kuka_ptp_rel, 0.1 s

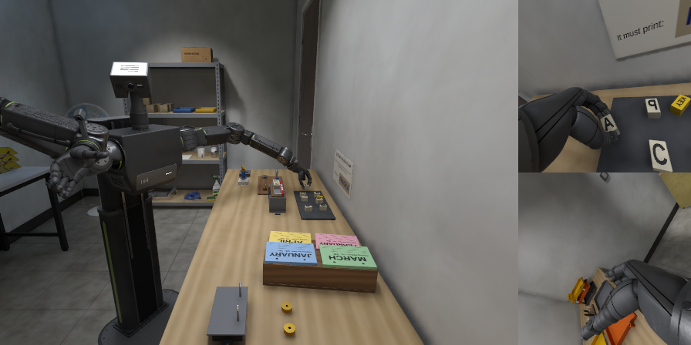R joints 20 128 -10 142 -138 76 36, 437 -428 408, 99 -15 2, -13 -92 -38, 81, tips 13 -10 103, 18 89 104, 3 90 105, -11 90 102, -24 88 86. L joints 102 85 -126 74 63 -36 82, 481 665 49, 29 -12 -95, -41 -91 -1, 26, tips 12 -20 104, 19 -58 105, 5 -58 105, -8 -33 52, -17 -33 47. Torso joints 687. Base. Camera 1015 -708 566, -49 82 -29, 86 52 0

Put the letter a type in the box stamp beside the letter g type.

R: PTP_REL {A1 -0.06, A2 0.00, A3 0.05, A4 -0.02, A5 0.01, A6 0.01, A7 0.01}
L: PTP_REL {A1 0.19, A2 0.16, A3 0.46, A4 0.07, A5 0.17, A6 -0.51, A7 -0.52}
L: GRIP(10.6)
L: SET_thumb({thumb_x 0.0, thumb_y 2.1, thumb_z 0.1})
L: SET_middle({middle_x 0.0, middle_y -1.0, middle_z 0.0})
